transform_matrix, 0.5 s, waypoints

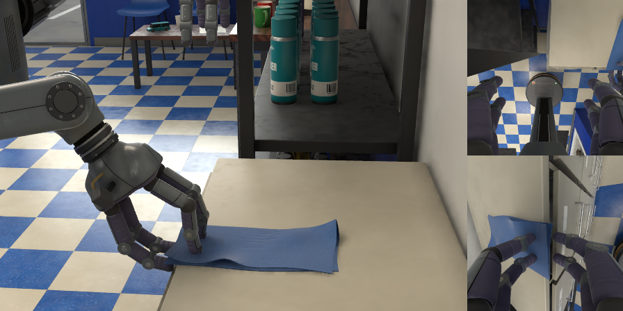R 543 -363 16, 57 0 -82, -82 0 -57, 31, tips 22 -26 176, 22 25 176, -22 24 176, -22 -26 176. L 534 3 265, 0 0 -100, 0 -100 0, 151, tips 22 88 176, 22 -88 176, -22 -88 176, -22 88 176. Camera 728 -1153 479, -12 92 -37, 99 12 -3
right matrix: 0.005 -0.822 0.570 0.543 -1.000 -0.003 0.004 -0.363 -0.002 -0.570 -0.822 0.016; gripper: 0.031; thumb: 0.022 -0.026 0.176; index: 0.022 0.025 0.176; middle: -0.022 0.024 0.176; ring: -0.022 -0.026 0.176
left matrix: 1.000 -0.001 -0.001 0.534 -0.001 -1.000 -0.001 0.003 -0.001 0.001 -1.000 0.265; gripper: 0.151; thumb: 0.022 0.088 0.176; index: 0.022 -0.088 0.176; middle: -0.022 -0.088 0.176; ring: -0.022 0.088 0.176

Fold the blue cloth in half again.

right matrix: 0.005 -0.800 0.600 0.541 -1.000 -0.005 0.002 -0.363 0.001 -0.600 -0.800 0.014; gripper: 0.028; thumb: 0.022 -0.022 0.175; middle: -0.022 0.025 0.177; ring: -0.022 -0.023 0.176
left matrix: 1.000 -0.001 0.000 0.535 -0.001 -1.000 0.000 0.003 0.000 0.000 -1.000 0.264
